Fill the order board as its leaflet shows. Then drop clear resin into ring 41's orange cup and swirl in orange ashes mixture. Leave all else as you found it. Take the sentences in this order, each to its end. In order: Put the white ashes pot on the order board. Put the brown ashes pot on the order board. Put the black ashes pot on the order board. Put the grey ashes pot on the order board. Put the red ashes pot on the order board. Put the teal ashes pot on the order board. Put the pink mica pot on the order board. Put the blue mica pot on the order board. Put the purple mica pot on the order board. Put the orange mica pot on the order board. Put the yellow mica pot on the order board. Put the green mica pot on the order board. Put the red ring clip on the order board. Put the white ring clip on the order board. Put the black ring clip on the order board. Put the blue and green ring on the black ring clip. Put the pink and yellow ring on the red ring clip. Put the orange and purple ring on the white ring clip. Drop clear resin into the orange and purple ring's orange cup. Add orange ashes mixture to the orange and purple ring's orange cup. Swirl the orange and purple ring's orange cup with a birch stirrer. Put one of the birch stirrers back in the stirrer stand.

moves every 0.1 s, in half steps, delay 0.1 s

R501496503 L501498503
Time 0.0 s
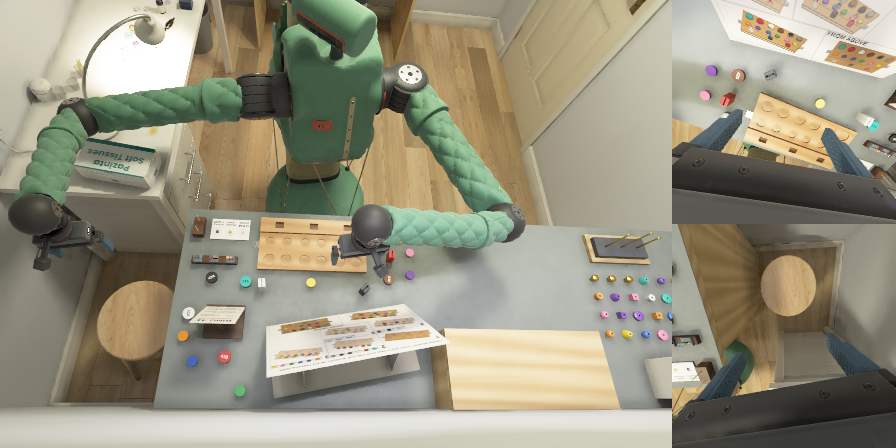C564 R365747335500600500402500482110e333746444 L542734332500600500402500482110e650732366

R509492497
R520486487
R535478476 L503496502
R549474465
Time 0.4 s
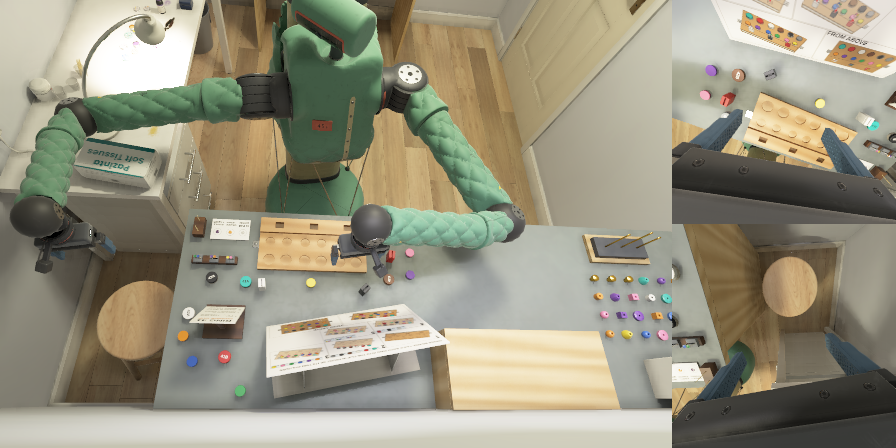C564 R371745330500600500402500482110e333741441 L542734332500600500402500482110e650732366

R560470460
R567470460
R567470468 L501498503
R558468478
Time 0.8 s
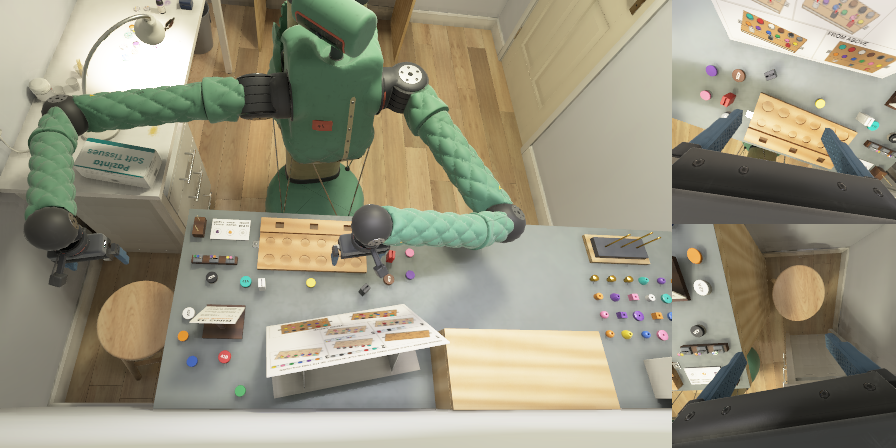C564 R383740323500600501402500482110e335728431 L542734332500600500402500482110e650732366

R543470485
R532478488
R521484490
R511490495
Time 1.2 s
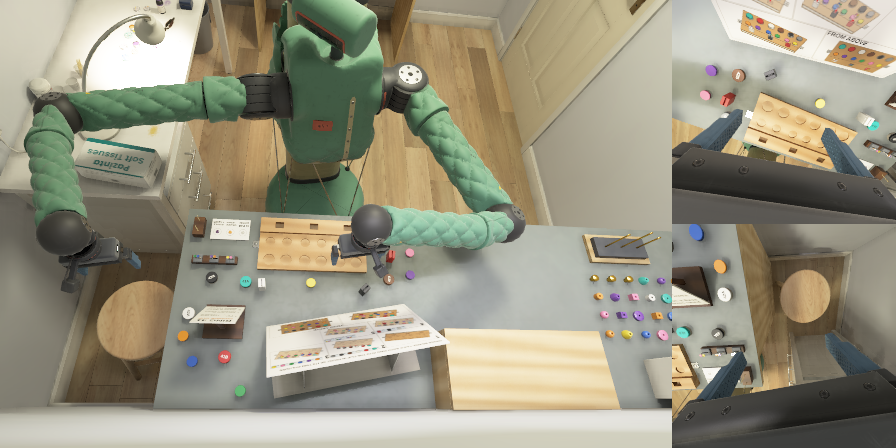C564 R390735319500600500402500482110e336720426 L541734332500600500402500482110e650732366

R506494499
R503496502
hold
hold
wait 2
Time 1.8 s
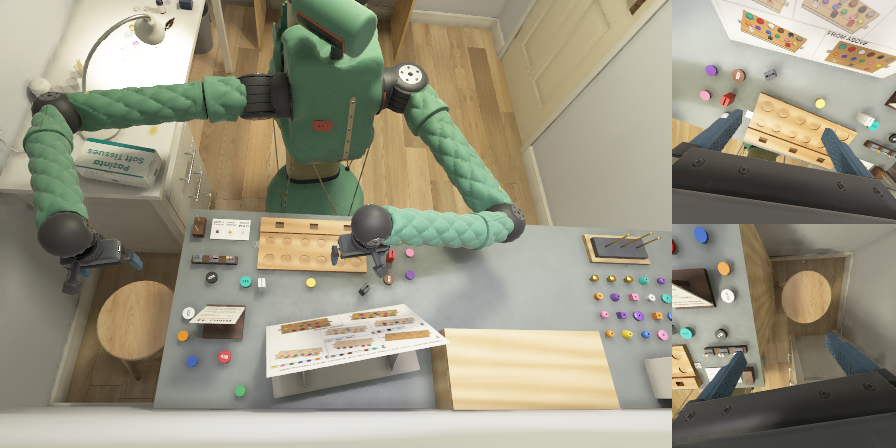C564 R391735319500600500402500482110e336720426 L541734332500600500402500482110e650732366

R502494504
R504492505
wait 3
R501496503
R501492503 L501492503
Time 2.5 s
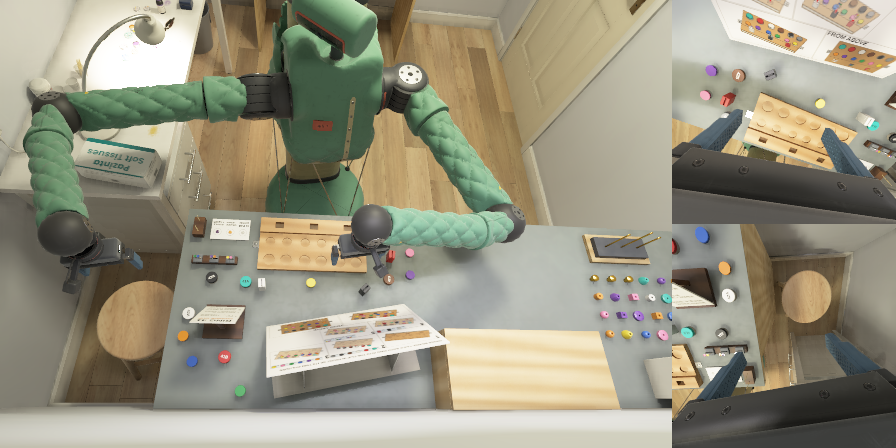C564 R391734319500600500402500482110e336720426 L541734332500600500402500482110e650732366

R502484504e503484492 L501486503e495492497
R502476504e503476492 L503478502e495484497
R502472504e502468494 L503472502e495478497
R501466503e502462494 L502466504e495474497
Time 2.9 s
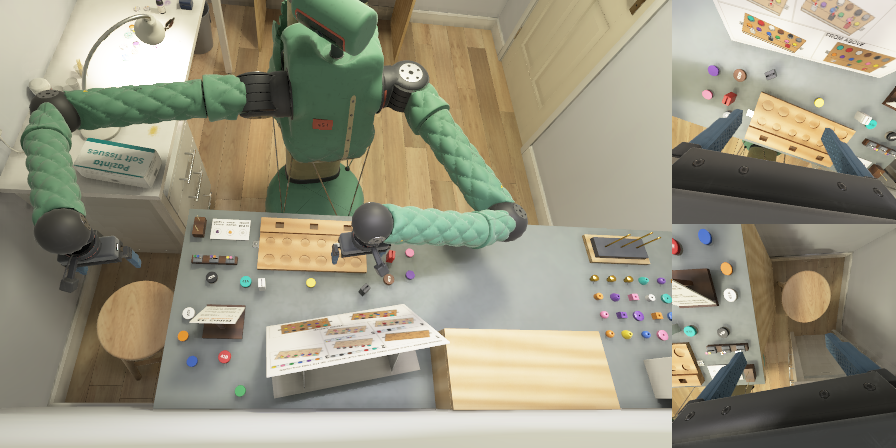C564 R391730319500600500402500482110e336716426 L542730332500600500402500482110e650728366

R502460501e503456492 L501462503e493468496
R502454501e504456491 L501456503e492468497
R502454504e504458491 L502454501e491466496
R502458504e503458492 L502458501e493468496
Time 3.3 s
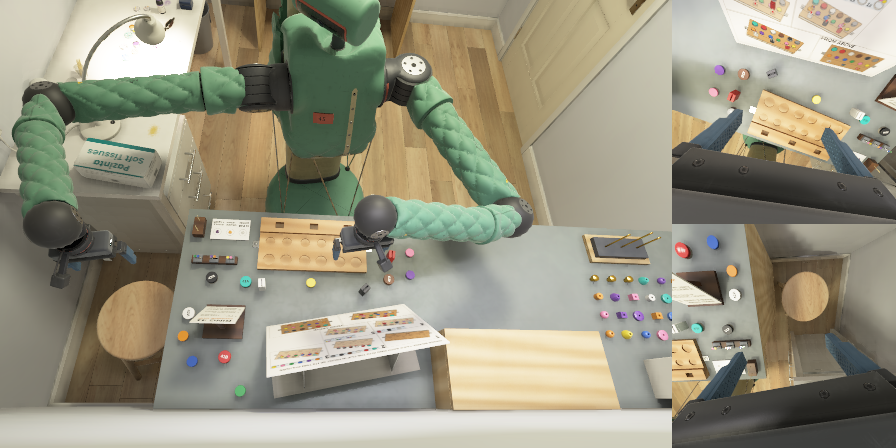C564 R391721319500600500402500482110e336708425 L541720332500600500402500482110e650720366

R501460503e503458492 L502462504e493468496
R502462501e503458492 L502464504e495470497
R503462502e503458492 L502462504e493470496
R502462504e503458492 L501464503e493470496
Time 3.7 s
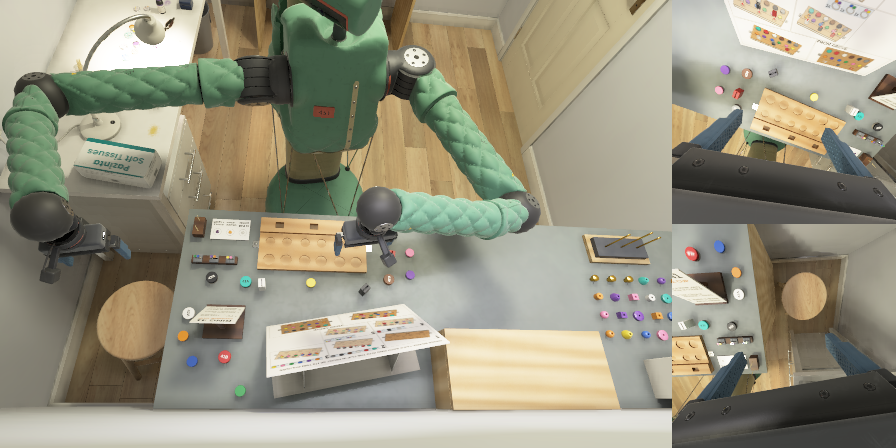C564 R391713319500600500402500482110e337701425 L542713332500600500402500482110e650712366

R502460504e503458492 L501462503e493468496
R501460503e503458492 L503462502e493470496
R502460501e503458492 L503460502e493470496
R503466502e503460492 L501466503e493472496
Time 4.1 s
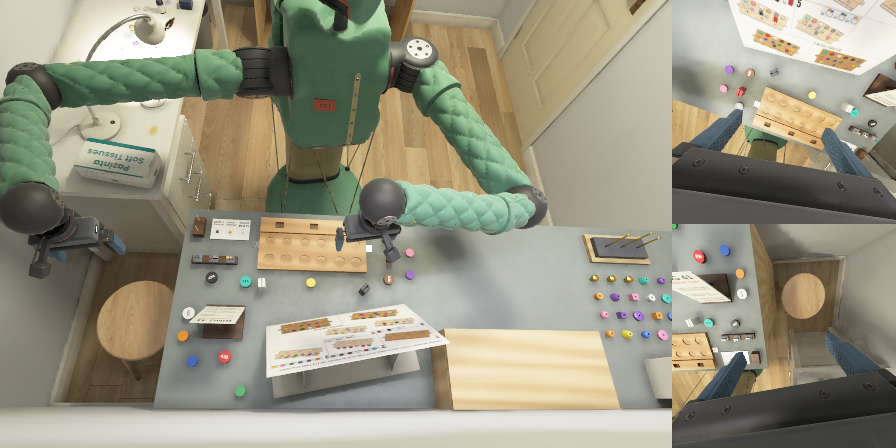C564 R391706319500600500402500482110e337693425 L542706332500600500402500482110e650705366

R502464504e503460492 L501466503e493472496
R501464503e502460494 L502464504e493470496
R502462504e503458492 L502462504e495468497
R502460504e503456492 L502460504e493468496
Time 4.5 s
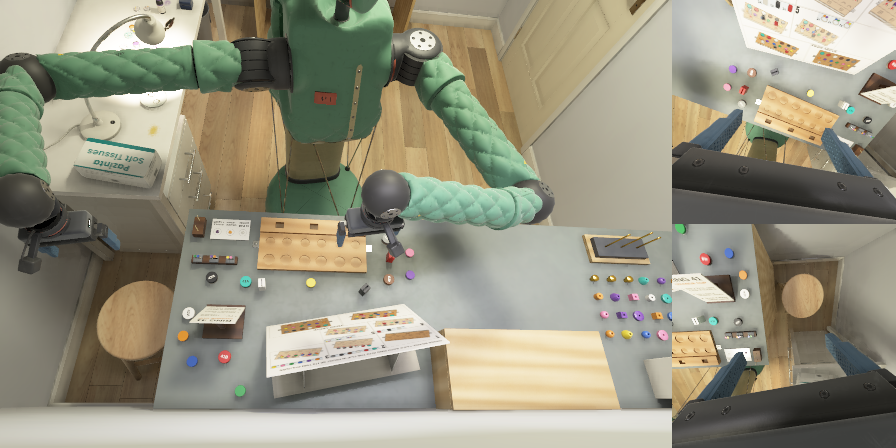C564 R391699319500600500402500482110e336686425 L541699332500600500402500482110e650697366

R502458504e503454492 L502460501e493468496
R503458502e503454492 L502460501e493466496
R503462502e503458492 L502464504e493470496
R501462503e503460492 L502464504e493470496
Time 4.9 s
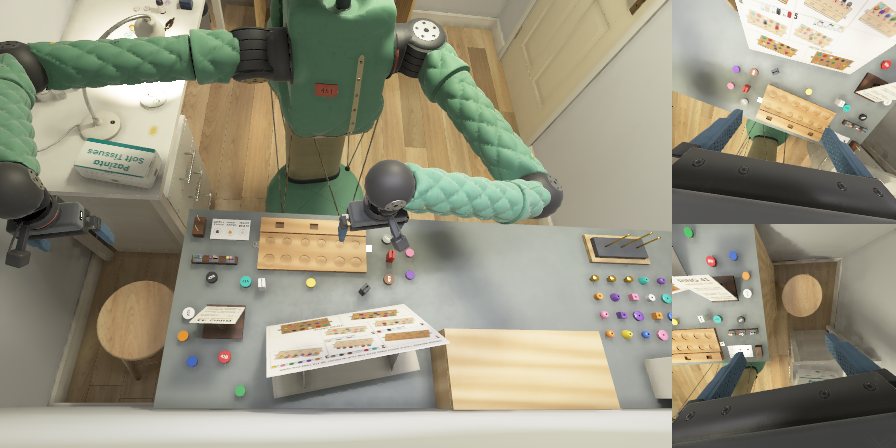C564 R391691319500600500402500482110e337678425 L542691332500600500402500482110e650689366

R501464503e503460492 L501466503e493472496
R502466504e503460492 L501466503e493472496
R502462504e503458492 L502462504e493472496
R502462504e503458492 L502462504e493470496
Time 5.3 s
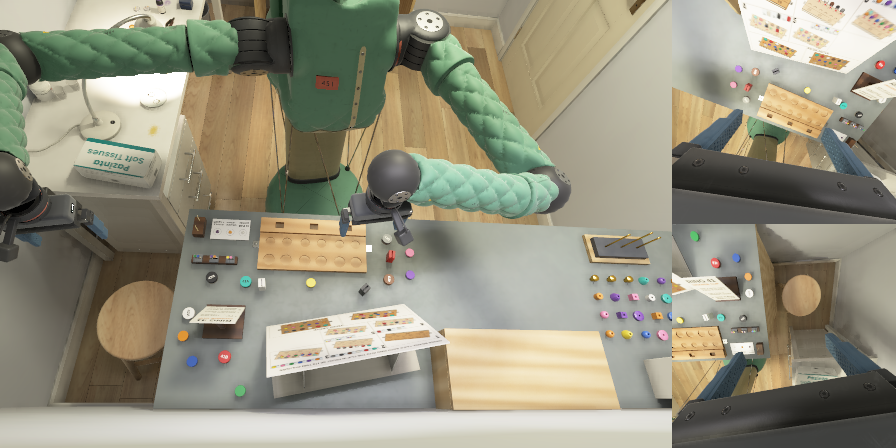C564 R391683319500600500402500482110e336671426 L541683332500600500402500482110e650682366

R503462502e503456492 L502464504e493470496
R503462502e503456492 L503464502e492472497
R502460504e504456491 L502460501e491468496
R502462504e503458492 L501460503e491468496
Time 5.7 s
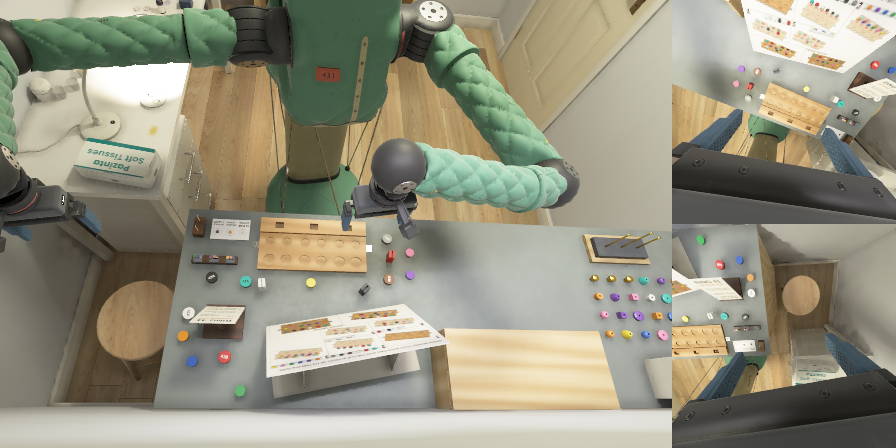C564 R391676319500600500402500482110e336663426 L541675332500600500402500482110e650674366

R501464503e503460492 L502466504e493472496
R501466503e503460492 L502468504e493474496
R502466504e503460492 L502466504e493472496
R503462502e501458491 L502462504e492470497
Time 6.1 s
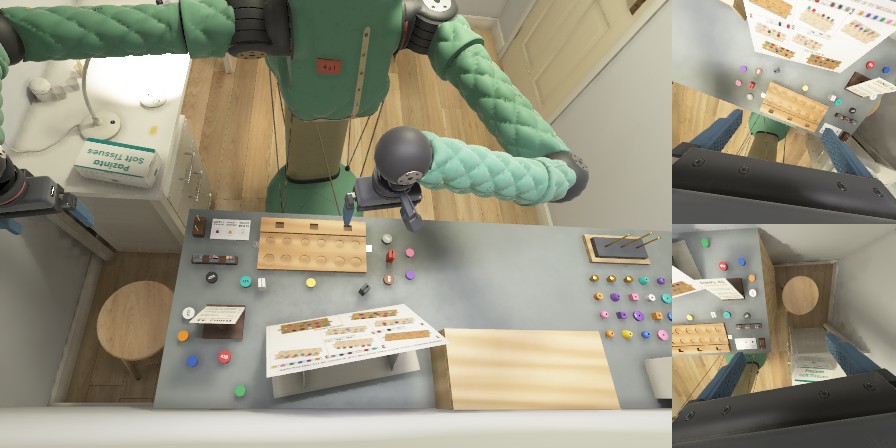C564 R391669319500600500402500482110e336656426 L541669332500600500402500482110e650667366

R503458502e504452491 L502458504e492466497
R502456504e504452491 L501458503e491464496
R501462506e503460492 L502466504e492472497
R502462504e503456492 L502464504e492472497
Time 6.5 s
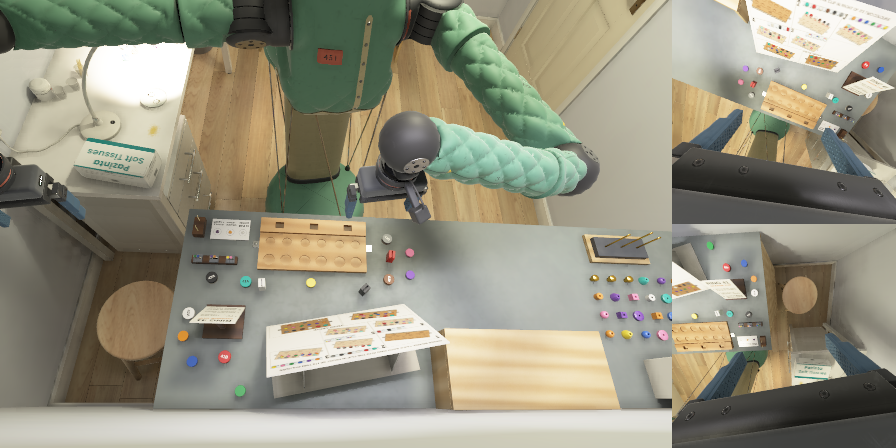C564 R391661319500600500402500482110e336648426 L541661332500600500402500482110e650659366

R503458502e504452491 L502460501e492466497
R503462502e504456491 L502462501e491468496
R502468504e504462491 L502466504e492476497
R502470504e503464492 L502470504e492478497
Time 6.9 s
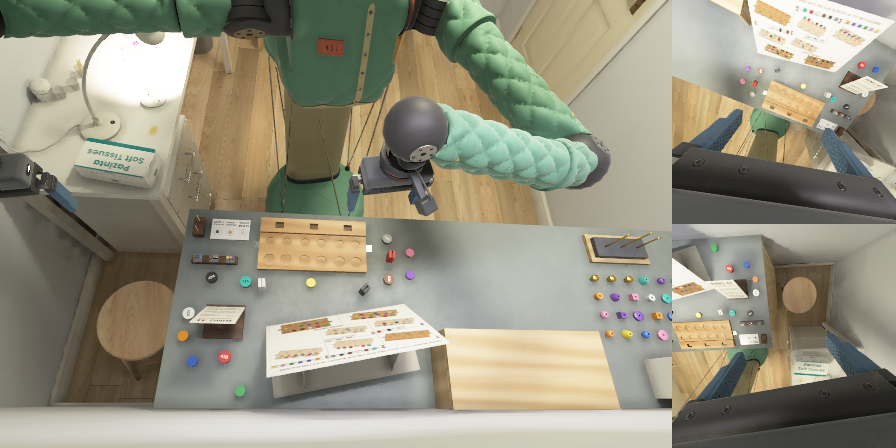C564 R391653319500600500402500482110e336641426 L541653332500600500402500482110e650652366

R502464504e501460491 L502468504e492474497
R502458504e503452492 L502460504e492468497
R502454504e504448491 L502454504e491460496
R502456504e504452491 L502458504e491464496
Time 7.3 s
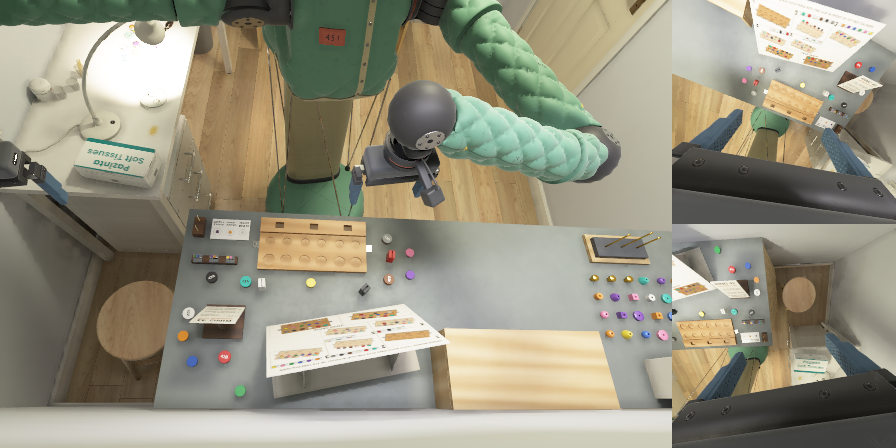C564 R391645319500600500402500482110e336633426 L541645332500600500402500482110e650644366

R502462504e504456491 L502464504e491470496
R503464502e502456489 L502464504e492472497
R503464502e503454492 L502464504e492468497
R502468504e503456492 L502468504e493470496
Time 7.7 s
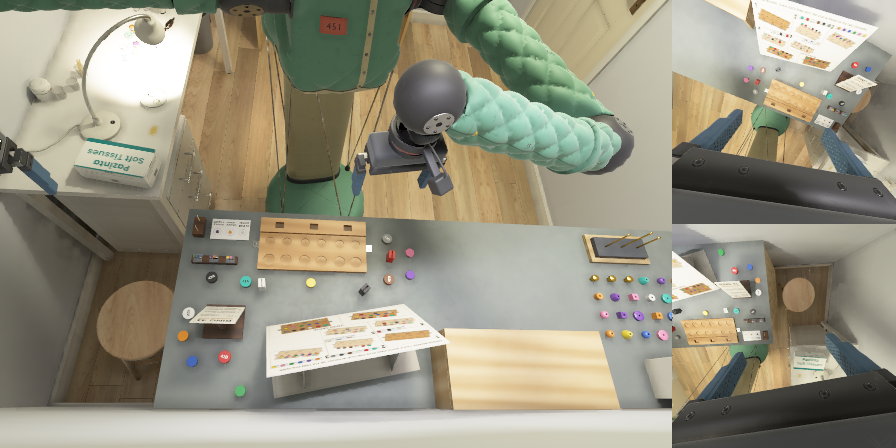C564 R391638319500600500402500482110e336625426 L541638332500600500402500482110e651636366

R501474506e503464492 L502476504e492480497
R502480504e504470491 L502480504e491486499
R503486502
hold
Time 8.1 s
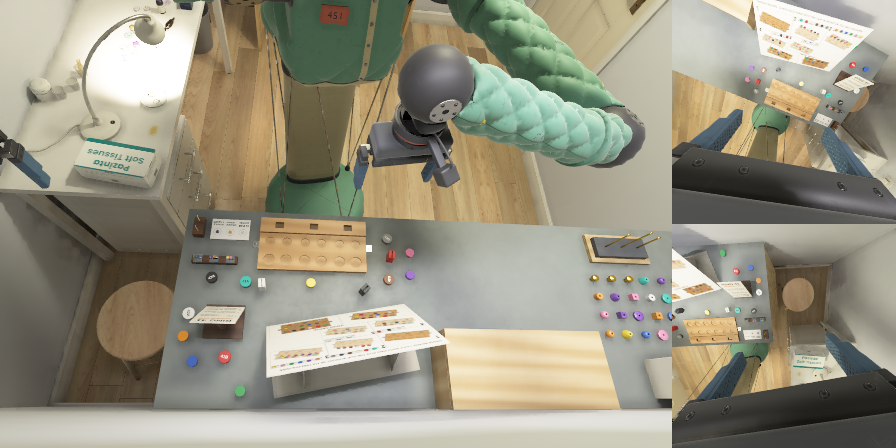C564 R391634319500600500402500482110e336621426 L541634332500600500402500482110e651632366

L502496501
R502494504
hold
hold
B499499502
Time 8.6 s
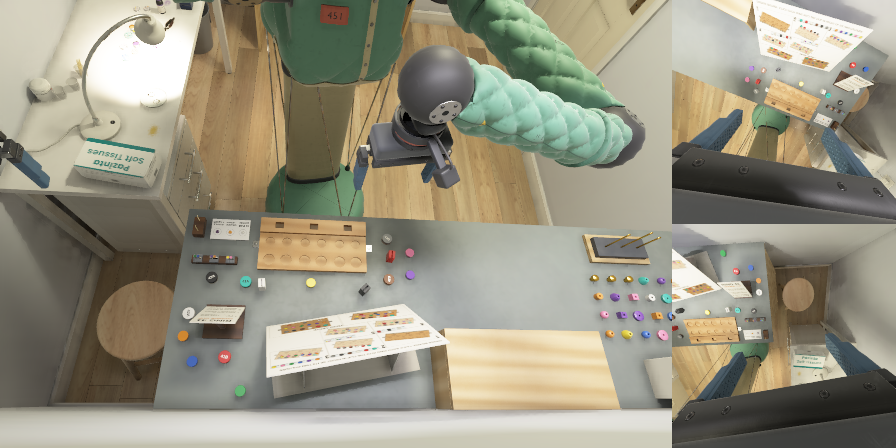C564 R391634319500600500402500482110e336621426 L541634332500600500402500482110e651632366

B496493512
B491483527
B486474540
B483468550
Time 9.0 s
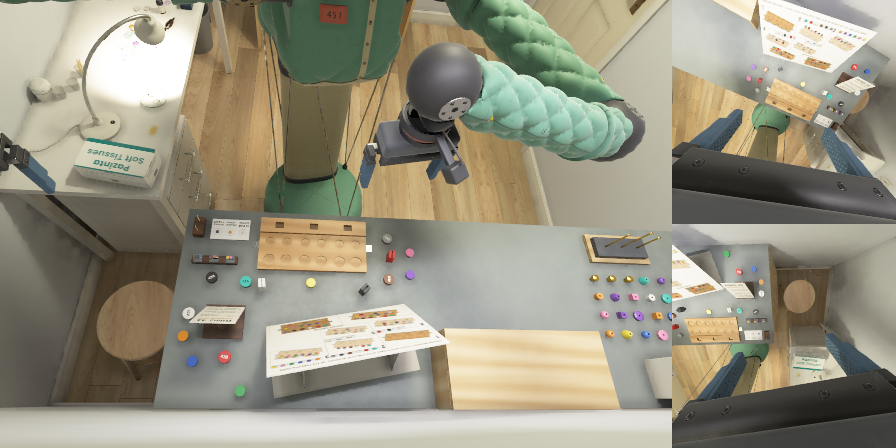C564 R397634313500600500403500477110e334621415 L546634334500600500403500476110e652632378

B482464555
B483467551
B486472543
B491482529
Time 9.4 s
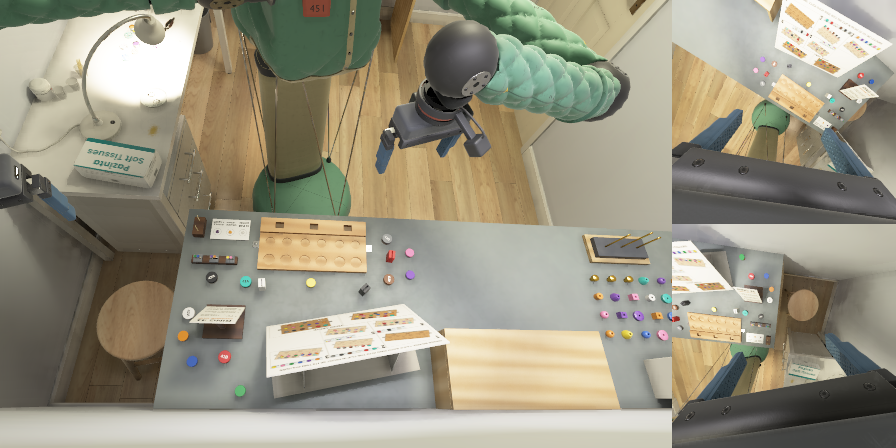C564 R408634301500600500408500462110e333620391 L552634345501600500408501462110e653632402

B495492515
hold
hold
hold
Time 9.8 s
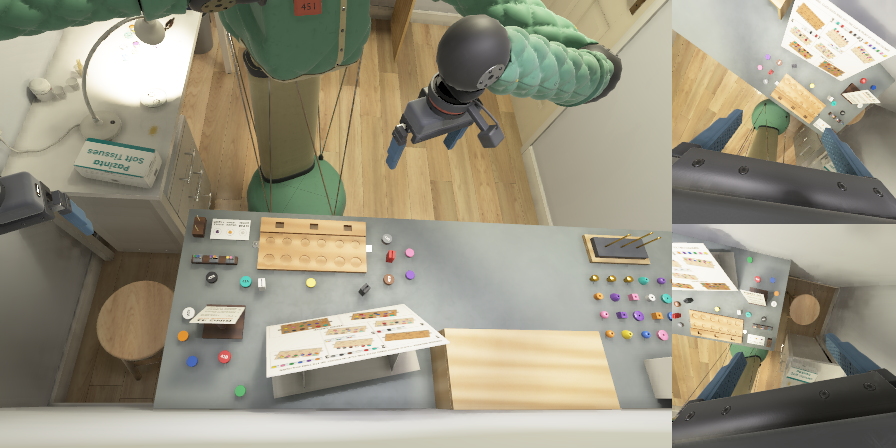C564 R414634297500600500409500458110e334620387 L556635346500600500409500458110e653633408

L491494506
hold
hold
hold
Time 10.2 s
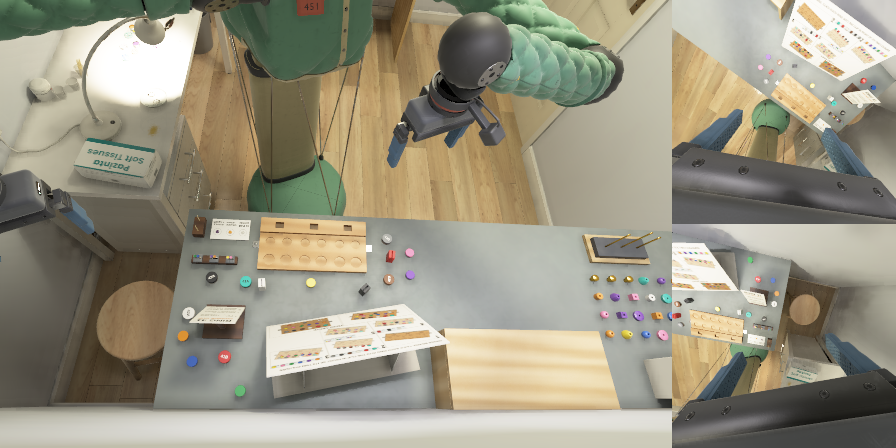C564 R412634298500600500409500458110e333621388 L555634347500600500409500458110e652632407

hold
hold
hold
hold
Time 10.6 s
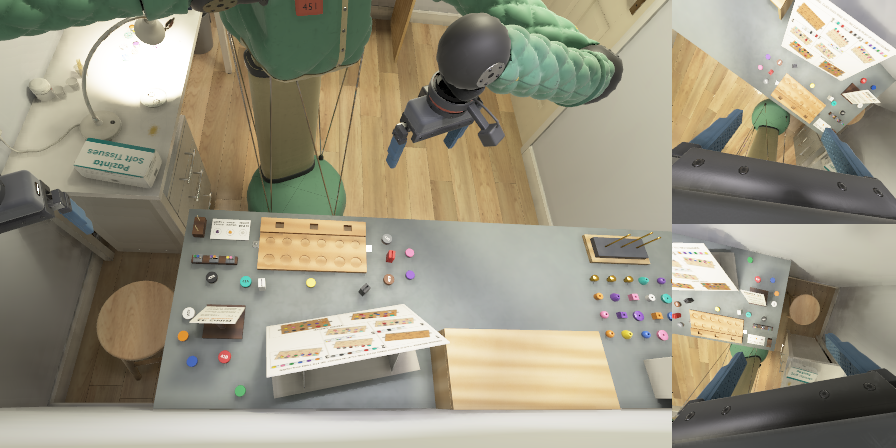C564 R413634297500600500409500458110e333620387 L556634347500600500409500458110e653632407

hold
Re506478494
hold
hold
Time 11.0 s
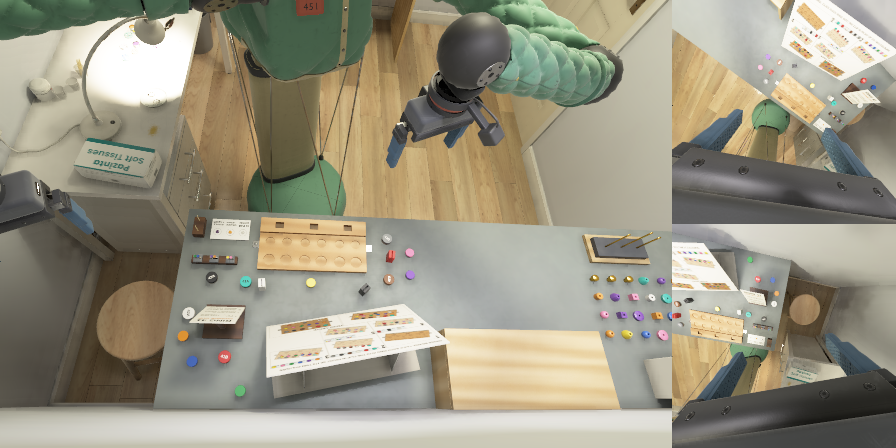C564 R413634297500600500409500458110e333620388 L555634347500600500409500458110e653632407

Re505476496
hold
Re503474499
hold
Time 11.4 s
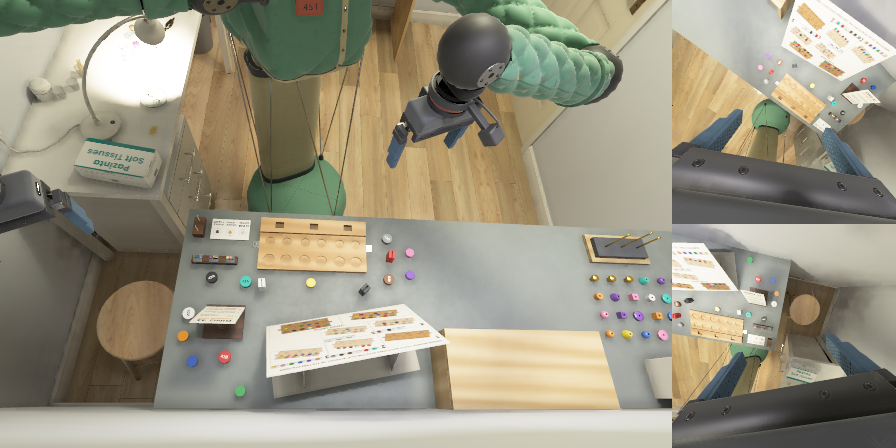C564 R413634297500600500409500458110e333618388 L555634347500600500409500458110e653632407

Re507466497
Re504462501
Re504462501
Re504464501
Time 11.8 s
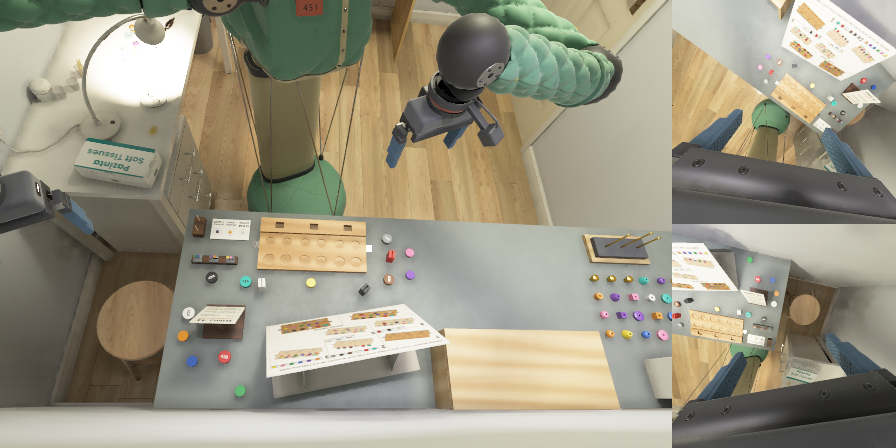C564 R413634297500600500409500458110e333614390 L555634347500600500409500458110e653632407

Re506458502
Re507450504
Re507448504
Re508444506
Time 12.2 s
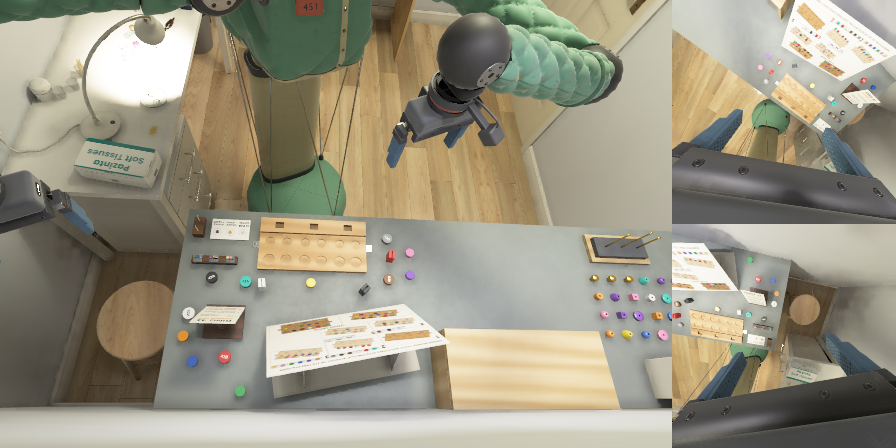C564 R413634297500600500409500458110e332609391 L555634347500600500409500458110e653632407

Re510438507
Re510440507
hold
hold
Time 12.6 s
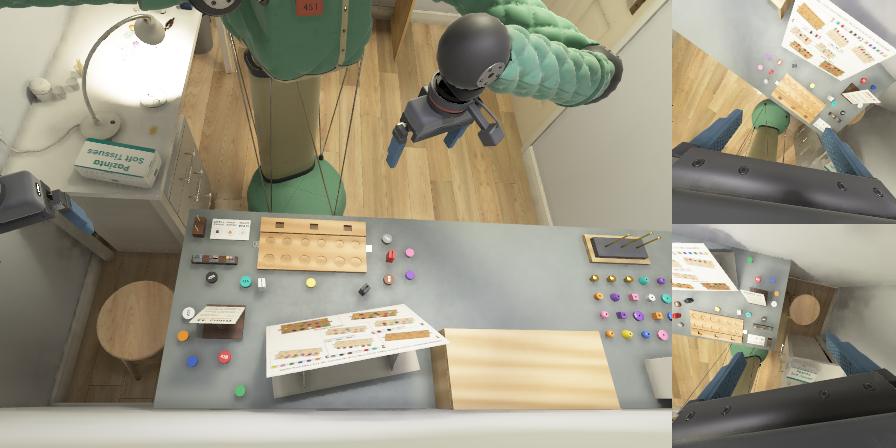C564 R413634297500600500409500458110e333602394 L555634347500600500409500458110e653632407

hold
R499498504
hold
hold
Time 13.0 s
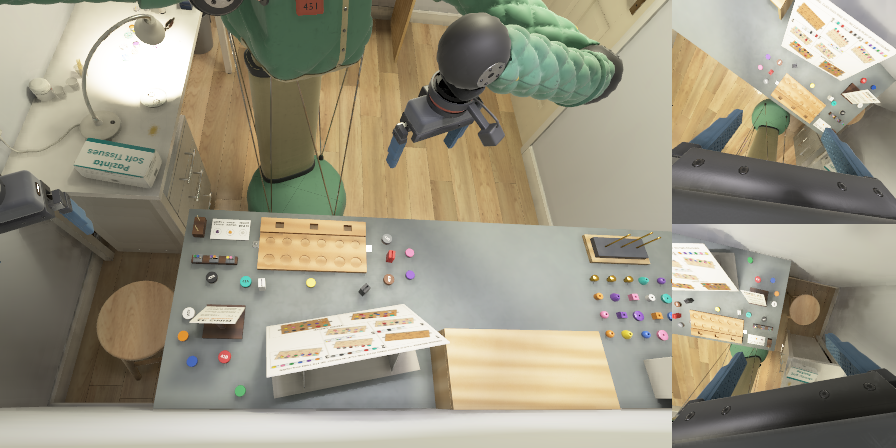C564 R413634297500600500409500458110e333602394 L555634347500600500409500458110e653632407

R503516507500500500460
R504538508500500500460
R506562509500500500460
R506578509500500500460
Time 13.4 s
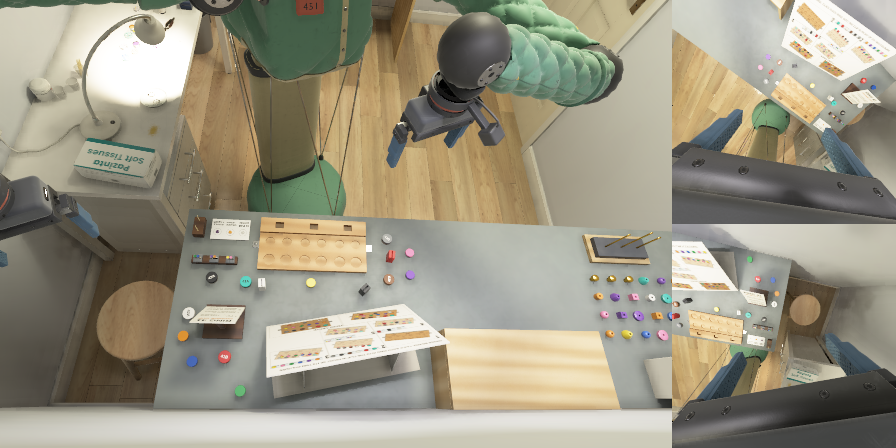C564 R414640298500600500409500458096e332608393 L555634347500600500409500458110e653632407

R508590510500500500460
R508600513500500500475
R512598515e502544489
R515600517e504526491
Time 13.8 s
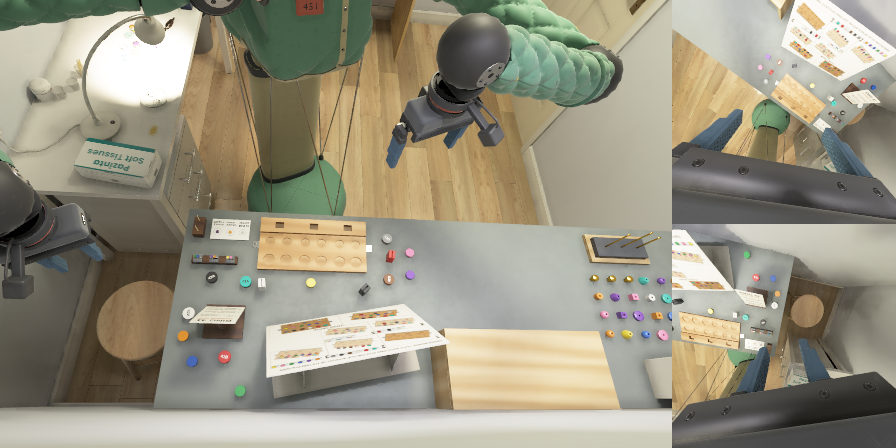C564 R416662298500600501409500458042e331625391 L555634347500600500409500458110e653633407

R515600517e506492492
R515598517e504460493
R515598517e512422486
R517596514
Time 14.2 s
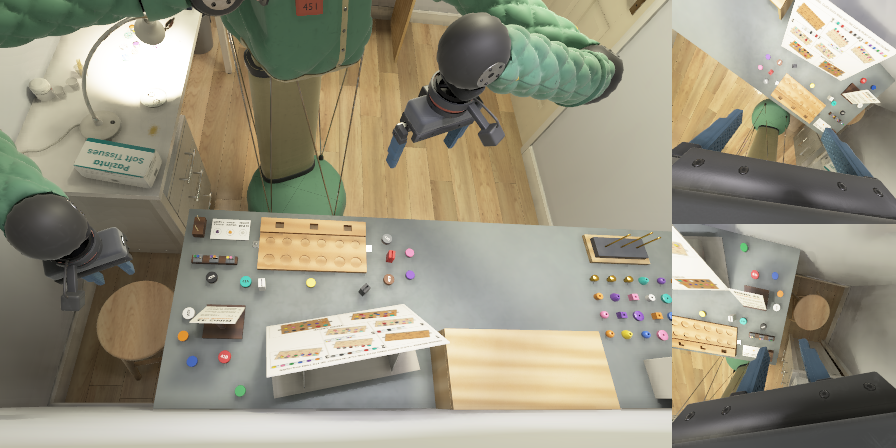C564 R420685300500600501409500458042e331624390 L555634347500600500409500458110e653632407

R517592511
R516590508
R513596506
R510600507498500499500
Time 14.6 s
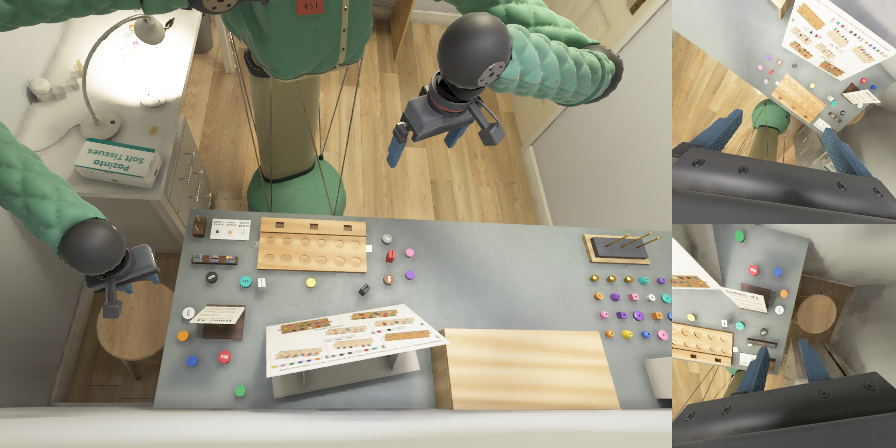C564 R424706301499600501409500458042e337611383 L555634347500600500409500458110e653632407

R508598506
R507596504
R506600506
R506598506
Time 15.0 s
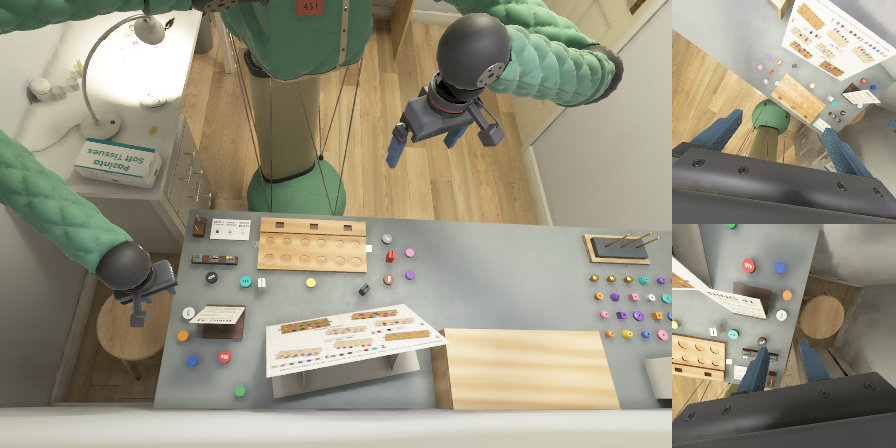C564 R426730301500600500409500458042e346607371 L555634347500600500409500458110e653632407

R502598504
R502596504
R502598504e572514423
R501598503e587512416
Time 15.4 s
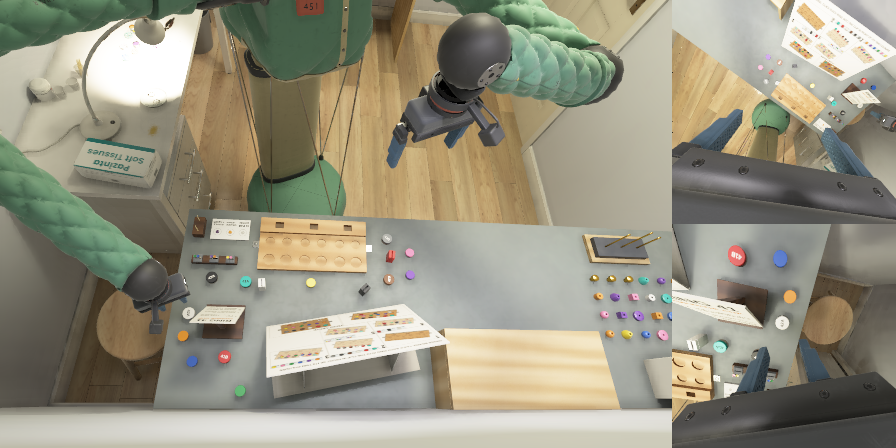C564 R427753302500600500409500458042e358608358 L555634347500600500409500458110e653632407

R501588503e585516422
R501570503e592504427
R501544503e599488431
R502522504e595482440
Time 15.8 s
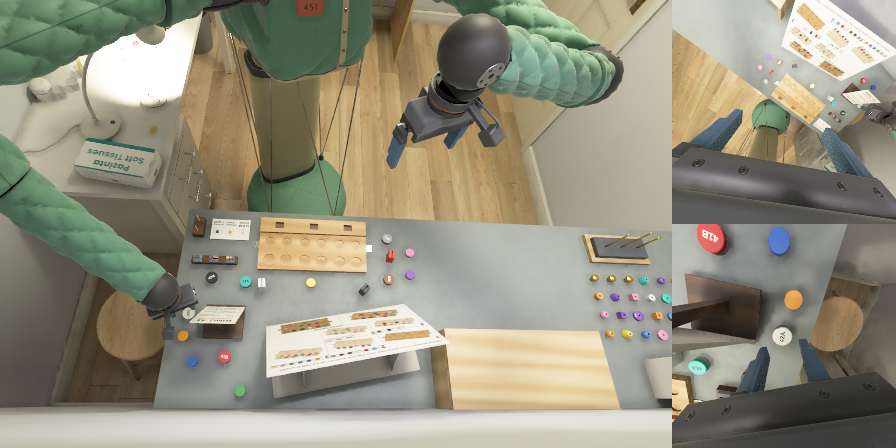C564 R427772302500600500409500458042e377607343 L555634347500600500409500458110e653632407

R503514509500500500500e616474438
R499506504e626472440
R499498497499500502500e575490466
Re517512489
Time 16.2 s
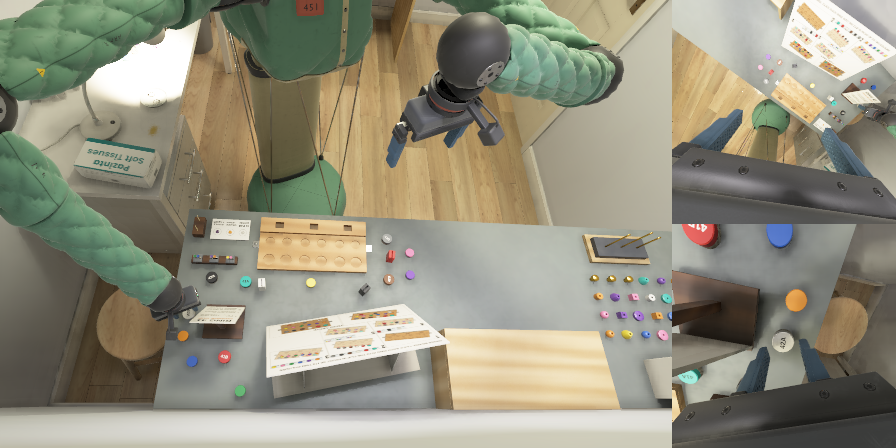C564 R427775302500600500409500458042e400599333 L556634347500600500409500458110e652632407

hold
hold
hold
hold
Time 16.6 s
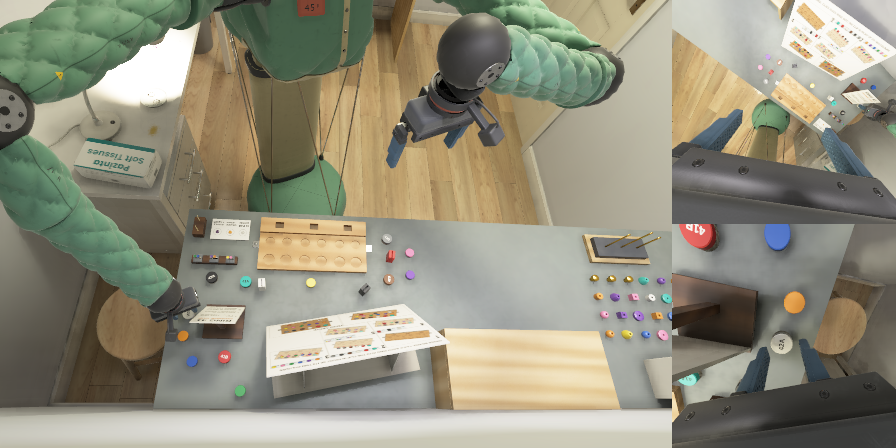C564 R426775302500600500409500458042e401599333 L555634347500600500409500458110e652632406

hold
hold
hold
R502496504
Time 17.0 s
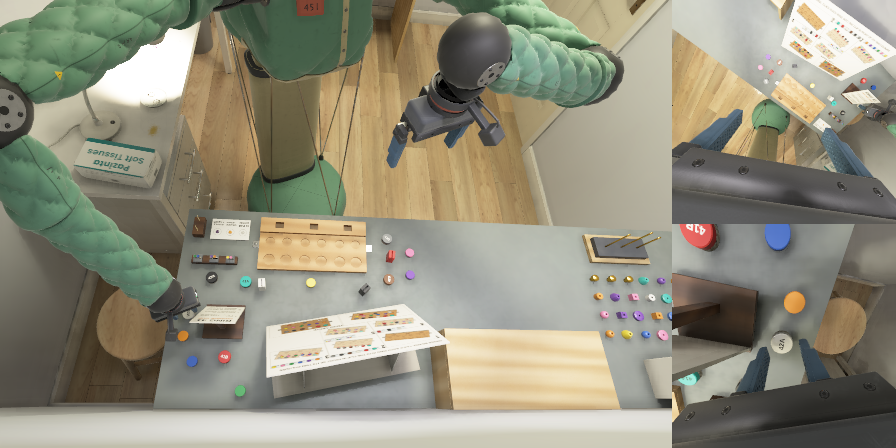C564 R427775302500600500409500458042e401599333 L556634347500600500409500458110e653632407

hold
hold
hold
R504496505
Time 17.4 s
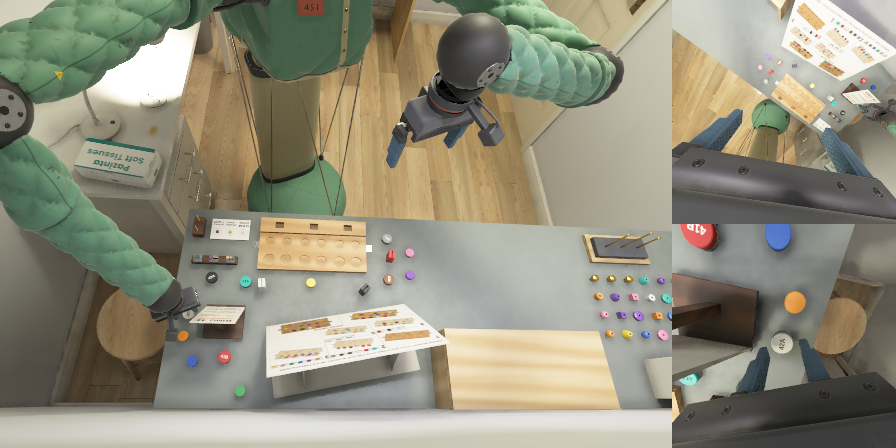C564 R427775302500600500409500458042e401599333 L555634347500600500409500458110e652632407

R506496506e491520499
R507496507498500499500e488522499
Re488522499
R501498506e488522499
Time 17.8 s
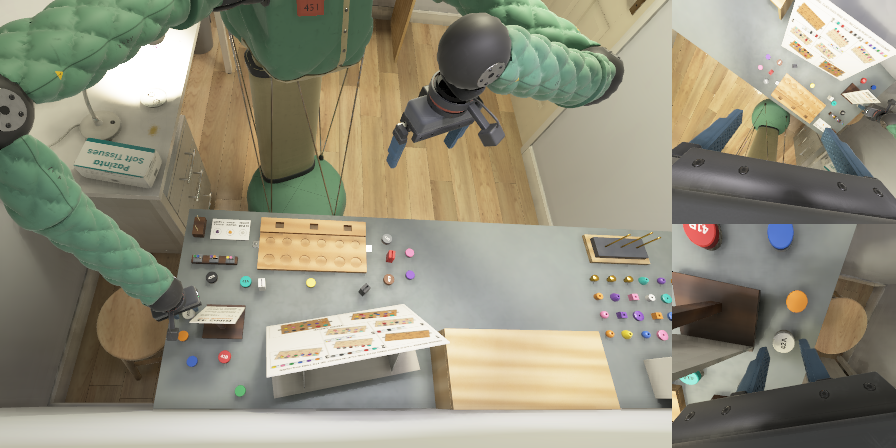C564 R428775302501600500409500458042e401598333 L555634347500600500409500458110e652632407

Re488522499
Re488520499
Re488522499
hold
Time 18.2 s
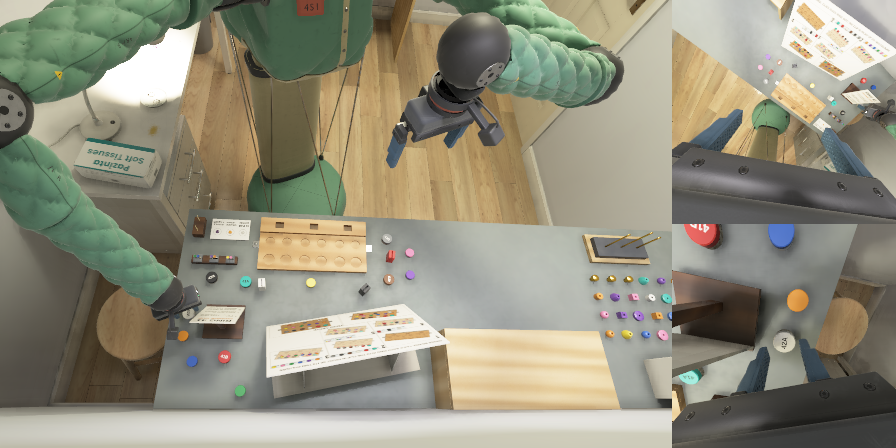C564 R427775303501600500409500458042e401599333 L555634347500600500409500458110e652632407

Re491522499
R502506504e490530501 L501506503e494516494
R502520504e488544499 L499522504e494530494
R501530503e488554499 L501532503e494540494
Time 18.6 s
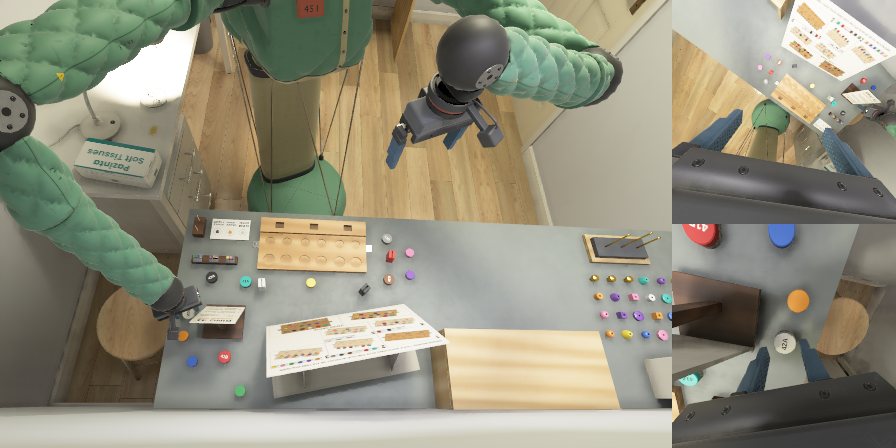C564 R428778303500600500409500458042e401602333 L555637347500600500409500458110e652635407

R502524501e490548501 L501524503e493534496
R502514504e487536501 L502514504
R502498504e491522499
Re492518497
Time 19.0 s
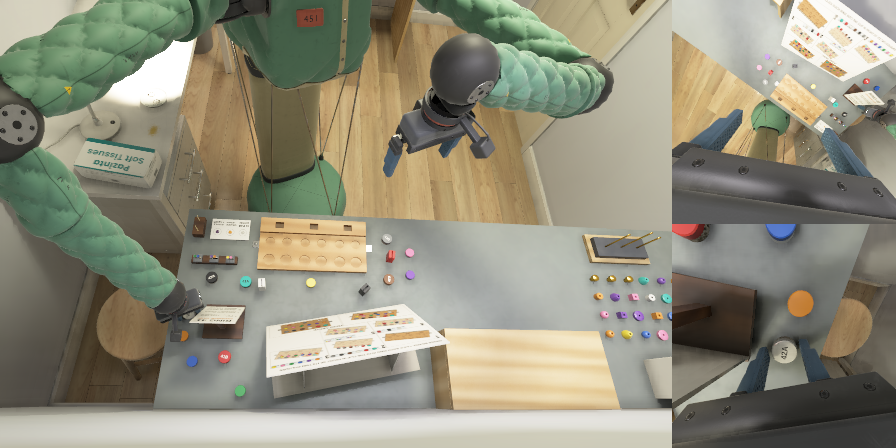C564 R428781302501600500409500458042e401605333 L555641346500600500409500458110e652639407

Re492524497
Re488522499
L501498503
hold
